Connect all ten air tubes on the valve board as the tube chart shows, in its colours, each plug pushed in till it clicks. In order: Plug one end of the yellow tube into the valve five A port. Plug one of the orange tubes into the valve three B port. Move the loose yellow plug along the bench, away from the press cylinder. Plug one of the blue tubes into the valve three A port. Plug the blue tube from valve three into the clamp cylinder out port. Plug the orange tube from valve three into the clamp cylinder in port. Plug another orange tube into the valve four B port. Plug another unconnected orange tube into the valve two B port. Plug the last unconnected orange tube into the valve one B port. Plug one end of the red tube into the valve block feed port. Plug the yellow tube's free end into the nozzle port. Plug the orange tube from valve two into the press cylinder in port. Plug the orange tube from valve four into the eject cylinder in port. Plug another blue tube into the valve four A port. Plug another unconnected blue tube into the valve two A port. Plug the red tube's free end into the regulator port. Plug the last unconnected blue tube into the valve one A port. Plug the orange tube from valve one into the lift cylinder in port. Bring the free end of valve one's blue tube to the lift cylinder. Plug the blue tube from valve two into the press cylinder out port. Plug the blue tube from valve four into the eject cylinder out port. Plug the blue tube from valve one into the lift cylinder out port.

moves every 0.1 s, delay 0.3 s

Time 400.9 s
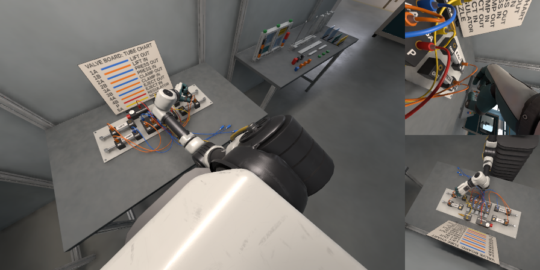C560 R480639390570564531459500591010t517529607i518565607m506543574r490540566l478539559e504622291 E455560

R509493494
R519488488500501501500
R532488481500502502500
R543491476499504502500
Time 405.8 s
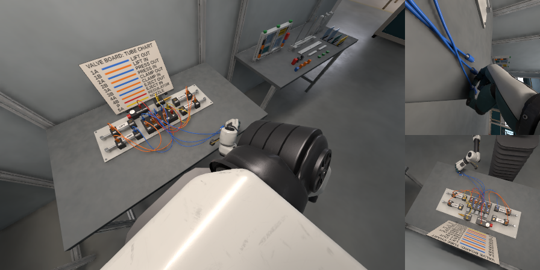C560 R549672352560579512481499598003t517533606i518560607m507543574r490540565l479539559e578611267 E455560

Rm500500497r500500497l500500498
Ri500497500m500500497r500500497l500500498
R500500499m500500497r500500497l500500498
R500499499
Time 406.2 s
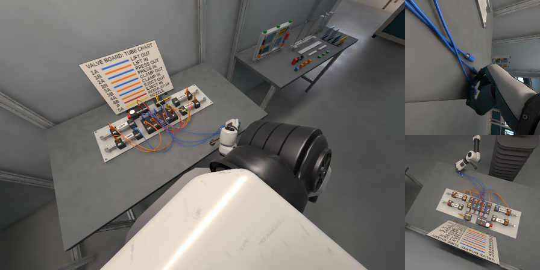C560 R549672352560579512481499598002t517534605i518559607m507543569r490540562l479539556e578611267 E455560

R500498499t500503499i500497499m500501497r500501498l500501498
hold
Rl500501499
R499498500t500501500i500498500r499501500
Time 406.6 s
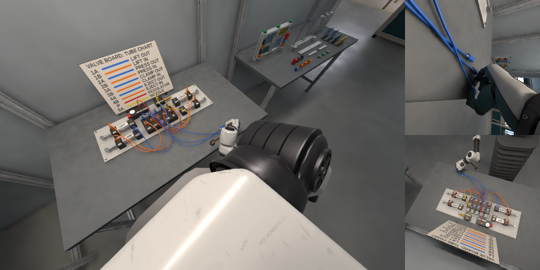C560 R549672352560579512481500598002t518534606i518559607m507543566r490540559l479540553e578611267 E455560

Rm500500502r499501501l500500501
Rl500500502
Rm500500502r500500502
R499496500500500499500t501504498i501496498m500500502
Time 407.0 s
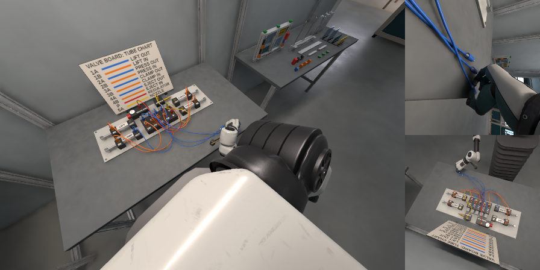C560 R549672352560579512481500598003t517534606i518559608m507544566r490542559l478541553e579611267 E455560

R499490500501499498500t501507497i501494497m499500500r500500499l501500500
R498482500503498497500i502493497m500500498r500501498l501501498
R497471500505497496500i501493497m500500497r500501497
R491463500505496497500m500500497l500501498
R478461499504496504500m500501498r500501498
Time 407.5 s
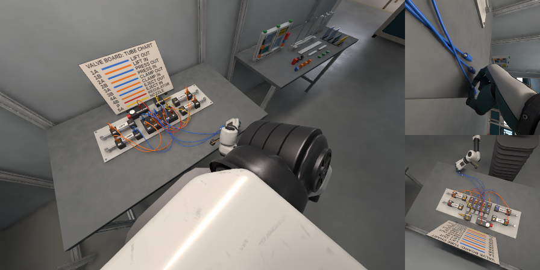C560 R550669352561578513480499598002t518534606i519559608m506544567r490542559l479541554e580610267 E455560

R465466497502497511500t500508496i501493496l500500499
R458475496499498517500m500501499
R456484496497498520500
R456490497495498521500r500500499
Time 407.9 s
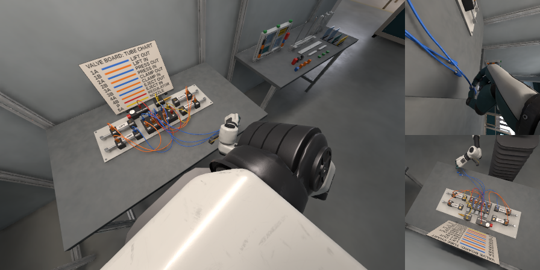C560 R542655352557579521476492597003t518534606i518558608m506545563r490543557l478542551e582608268 E455560

R457493497494498520500
R458493497493499520500
R458494497492499520500
R457495497491498520500
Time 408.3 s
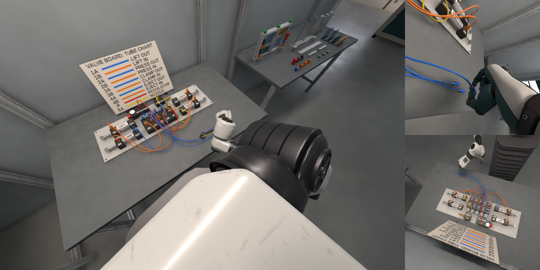C560 R525651351534593517475491597003t517534606i518558608m506545563r490543556l478542551e578611269 E455560

R456496497491498519500t501507497
R455497497490497518500t501508496i501492495
R454497497489497518500t501509496i502491495
R452497497488496518500t501508496i502492495
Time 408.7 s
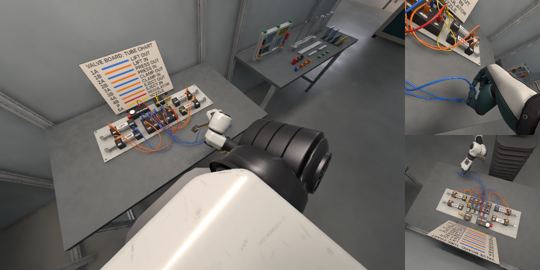C560 R508650349508599507475495597003t517534606i518558608m506545563r490543556l478542551e572616272 E455560

R451497496488496517500t501510495i502491494
R449497496487494516500t501512494i502489493
R447497495487493515500t502513493i502488493
R445497495487492514500t502515492i503486492
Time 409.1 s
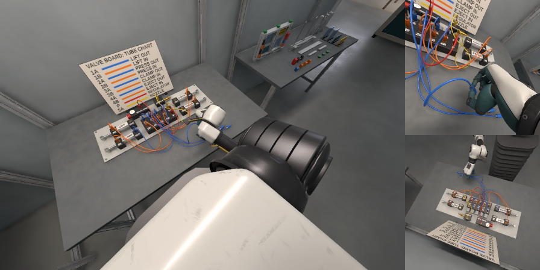C560 R490649347485599492471504596003t517534606i519558608m506545563r490543556l478542551e562621275 E455560

R443497493487491514500t502516491i503486491
R440495493487489513500
R441494492488488511500
R441494490489487510500
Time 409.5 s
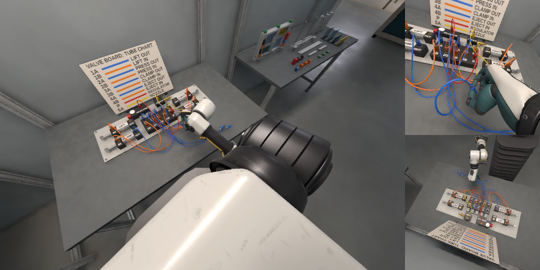C560 R468648345468591472460513590003t518534606i518558608m506545563r490543556l478542551e546626279 E455560

R441493487490487509500
R442491484490486508500
R443488482491486507500
R446486479493486506500
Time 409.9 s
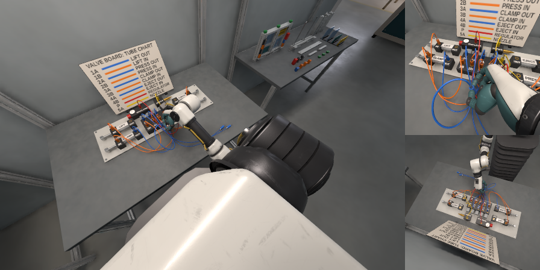C560 R446646340463580453443520580003t518534606i519558608m506545563r490543556l478542551e525627283 E455560

R447483481495487505500
R446481492499489505500t501513493i502488492
R447482509504493504500t501512494i502488493
R452485527509498503500t502514492i503487492
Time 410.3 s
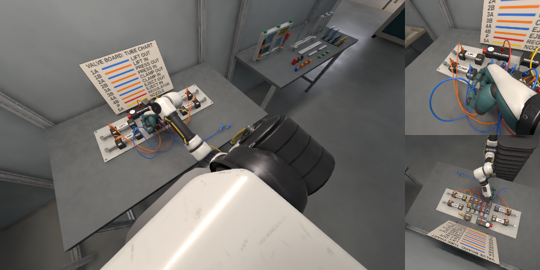C560 R424641333467571438427522565003t518534606i519558608m506545563r490543556l478542551e505624285 E455560

R457489537512503502500t502516491i503486491
R461492544513507501500
R463498544513511501500
R466509542513514502500
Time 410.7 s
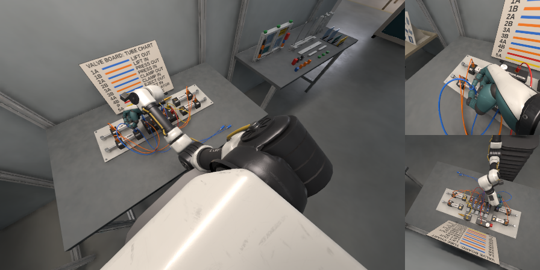C560 R406636341467575443423514562003t518534607i518558608m506545563r490543556l478542551e489615292 E455560

R471521535511516502500
R482533522508514500500
R492537510504511498500
R499534503502508498500
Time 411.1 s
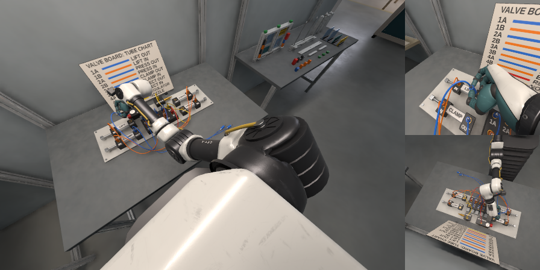C560 R392639358458582460433502574002t518534607i519558608m506545563r490543556l478542551e480606298 E455560

R501524501502506500500
R501512500t502515492
Rt501510495i501490494
Rt501507497i501493496
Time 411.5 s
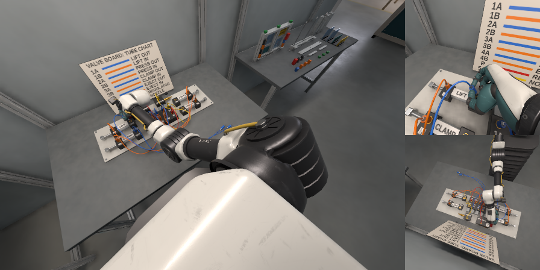C560 R389652361456584468442501581002t518534607i519558608m506545563r490543556l478542551e478605297 E455560

Ri501493496
hold
hold
hold
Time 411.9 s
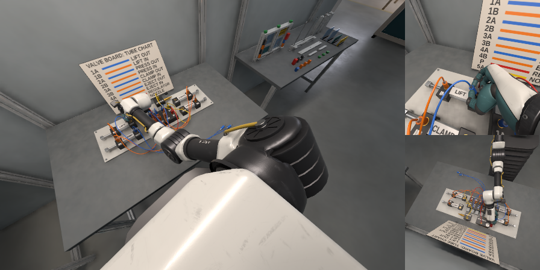C560 R389653361455584469443500582003t518534607i519558608m506545563r490543556l478542551e478606297 E455560

R501498498
hold
R501498498
hold
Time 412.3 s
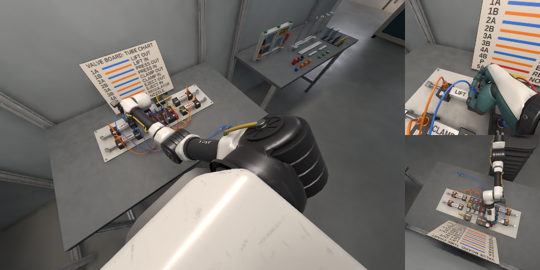C560 R390653361455584469443500582003t518534607i519558608m506545563r490543556l478542551e478606296 E455560

hold
R501502498
R501504499
R502506499t501506497i501494496
R501504500
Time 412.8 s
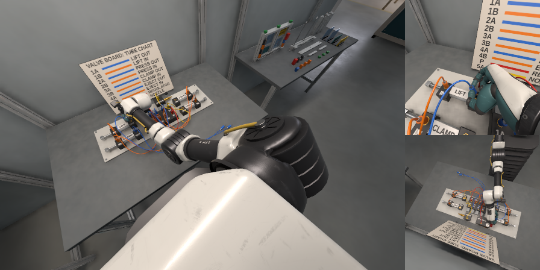C560 R390653361455584469443500582003t518534607i519558608m506545563r490543556l478542551e479606296 E455560

R502504500i501494497
R503502500
R505501502
R506500503t500505497i501495497
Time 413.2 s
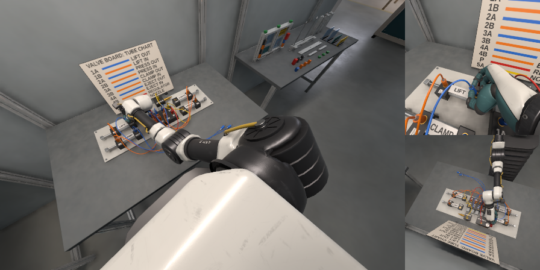C560 R390656361455584469443500582003t518534607i519558608m506545563r490543556l478542551e479606297 E455560

R508501503t500507497i501494497
R507501503t499506497
R505504501t499507497i501493497
R502505500t500508496i501492496
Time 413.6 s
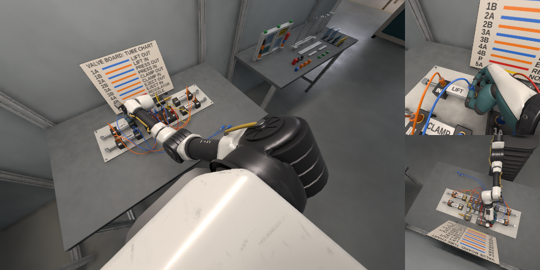C560 R392656363455584469443499582003t519534606i519558607m506545563r490543556l478542551e480607298 E455560

Rt500510495i501492495
R500503498t500511495i501491495
Rt500512494i502490494
hold
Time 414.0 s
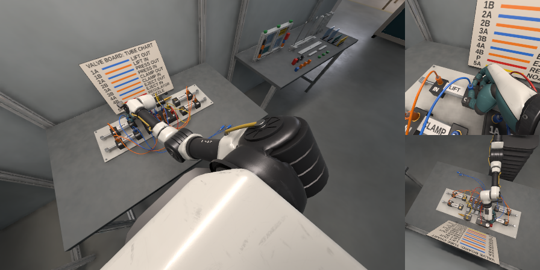C560 R393657364455584469443499582002t518534606i518557607m506545563r490543556l478542551e480607298 E455560

hold
Rt501517491i503485491
R500503497t502520488i504482488
R500506497t502521487
R500509497i504481487
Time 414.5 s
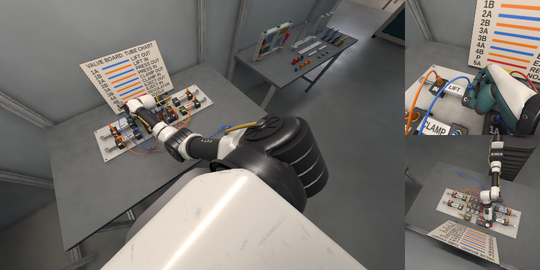C560 R393657364455584469443499582002t518534606i518557607m506545563r490543556l478542551e480607298 E455560

R500512497
R500515496
R501517496
R500518496
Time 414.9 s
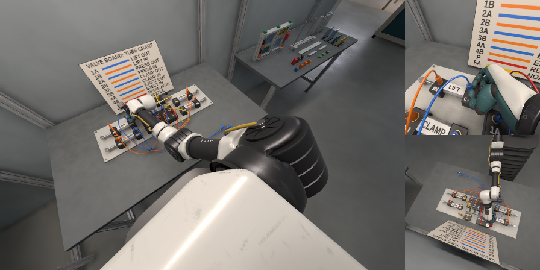C560 R393658364454583469443499582002t519534606i518558607m506545563r490543556l478542551e480606299 E455560

R499519496
R498519495
R498519494
R497518494
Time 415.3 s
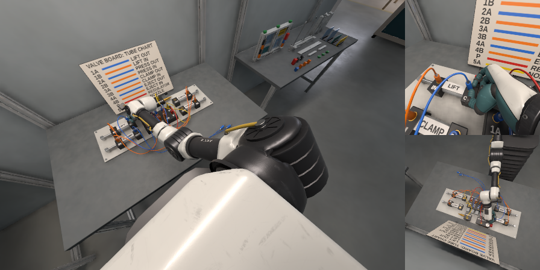C560 R392660365454583470443498582001t520535604i518558607m506545563r490543556l478542551e479606300 E455560

Rt501515493i502488493
Rt501515494
hold
Rt501515493i502487493
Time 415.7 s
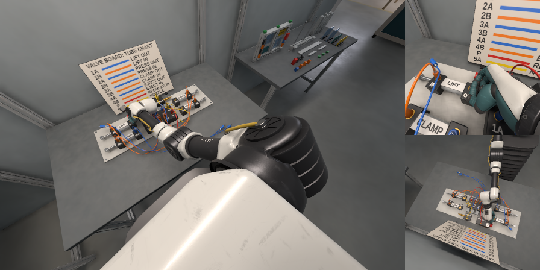C560 R392663364454584470443498582000t519541601i520551603m506545563r490543556l478542551e479606300 E455560

hold
hold
Rt501516492
R497508496t501514493i502489493m500500501r500500501
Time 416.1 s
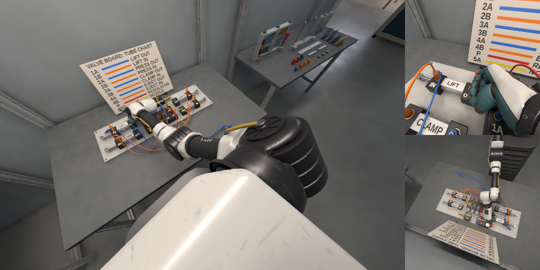C560 R392662364454584470443498582000t519541602i520550604m506545563r490543556l478542551e479606300 E455560

R500502498t499504499i500499499m500499505r500498503l501498502
R501498499t498493503i498510502m500498508r500498505l500499504
R500498500t499489505i498514503m500499509r500498508l500498505
R500496500t499489505l500499504
R500496500t499491504i498511503m500500503r500500504l500500502
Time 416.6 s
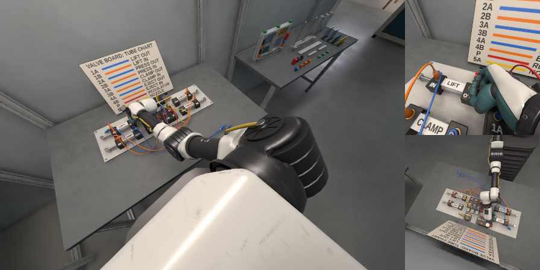C560 R394662363455584469443499582000t519541602i520552604m506544567r490541559l479540553e480606299 E455560

R500495498500500498500t499494501i499504501m500500502r500500503l501500502
R499492498502500497500t499495501i500500501r500500503
R498489497504500494500t499498500i500498500r500500502l500500502
R498489497507500490500t500501500r500501500l500500502
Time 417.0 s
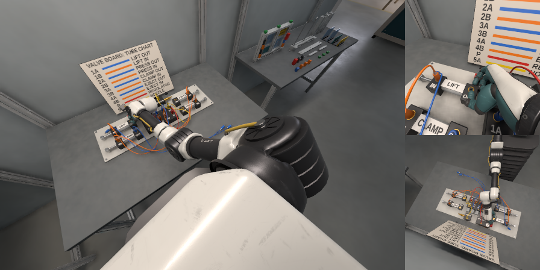C560 R394661364456584469443500582010t518530607i517566608m506543574r490540565l478540557e481606299 E455560

R498490497509500487500r500500499
R498491498510500486500
R499490498509500488500
R499489498507500491500t500501500
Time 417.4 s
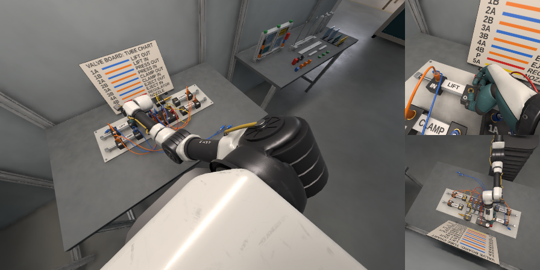C560 R394658363466591476443500582010t517528607i517565608m506544574r490540566l479539560e478605296 E455560

R499490498505500494500
R499492499
R499495498
hold
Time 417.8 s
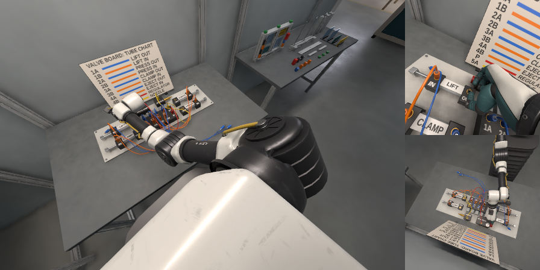C560 R394655364478596485443500582009t517529607i517565608m506544574r490540566l479539560e474603293 E455560

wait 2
Rt500504500i501495500
R500498499500499500500
Rt500504500i500495500
Ri500495500
